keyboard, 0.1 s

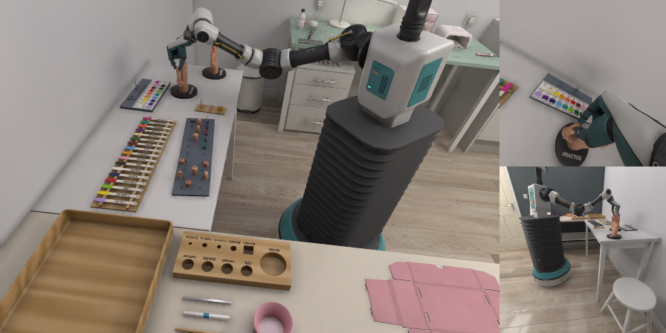R -254 580 1250, -2 100 0, -96 -2 27, 0, tips 15 37 124, 16 57 126, 7 45 63, -10 43 56, -22 41 51. Base. Camera 1516, 6 66 75, 100 -8 0

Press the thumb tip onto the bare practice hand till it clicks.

> z4 thumb 0 -3 0 index -1 2 0
